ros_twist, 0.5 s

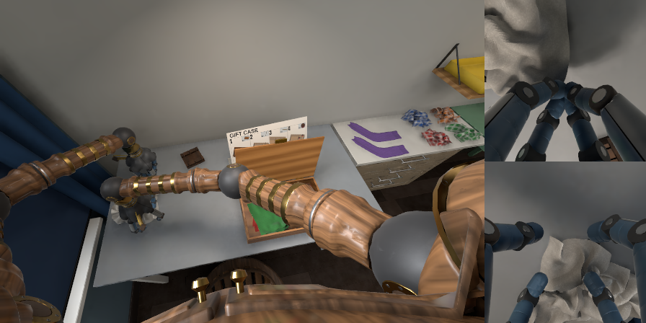R 468 357 65, 0 0 -100, 37 93 0, 76, tips 0 -48 179, 48 0 179, 1 48 179, -48 1 179. L 695 355 74, 0 0 -100, 79 61 0, 1, tips 0 9 181, 11 1 180, -1 -11 181, -9 -1 183. Base. Camera 108 -9 936, 55 -11 -83, -19 -98 0

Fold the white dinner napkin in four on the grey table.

right_twist: {linear: {x: -0.010, y: -0.007, z: -0.011}, angular: {x: 0.00, y: 0.00, z: 0.00}}
right_gripper: {position: 0.074}
right_thumb: {thumb_x: 0.000, thumb_y: 0.002, thumb_z: 0.000}
right_index: {index_x: 0.000, index_y: 0.000, index_z: 0.000}
right_middle: {middle_x: 0.000, middle_y: 0.000, middle_z: 0.000}
right_ring: {ring_x: 0.002, ring_y: -0.002, ring_z: 0.000}
left_twist: {linear: {x: 0.000, y: 0.000, z: 0.000}, angular: {x: 0.00, y: 0.00, z: 0.00}}
left_gripper: {position: 0.000}
left_thumb: {thumb_x: 0.000, thumb_y: 0.000, thumb_z: 0.000}
left_index: {index_x: 0.000, index_y: 0.000, index_z: 0.000}
left_middle: {middle_x: 0.000, middle_y: 0.000, middle_z: 0.000}
left_ring: {ring_x: 0.000, ring_y: 0.000, ring_z: 0.000}
cmd_vel: {linear: {x: 0.000, y: 0.000}, angular: {z: 0.000}}
